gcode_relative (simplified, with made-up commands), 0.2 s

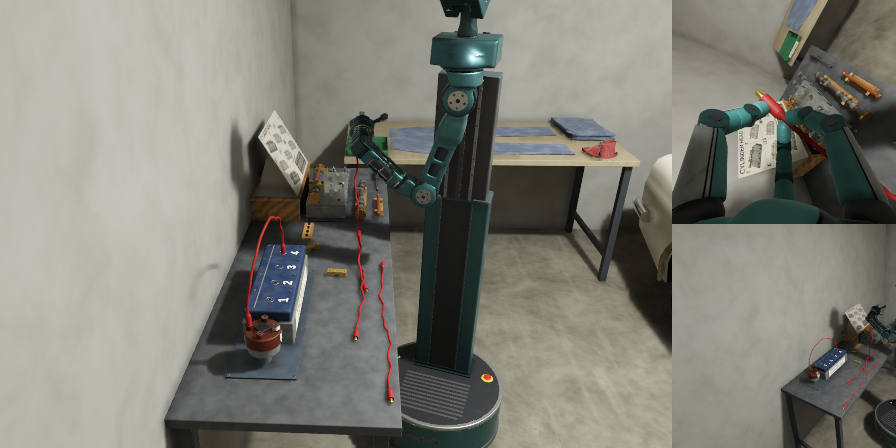R -114 -391 434, -87 -34 -36, 35 9 -93, 17, tips 0 -29 152, 9 5 150, -9 5 150. Base. Camera 1849 287 1069, -83 -33 -44, -37 93 -1

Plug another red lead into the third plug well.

G91 G1 X44.8 Y-2.1 Z25.7 A0.8 B0.4 C2.9 S14.4
M100 (thumb) 0.0 1.1 0.0
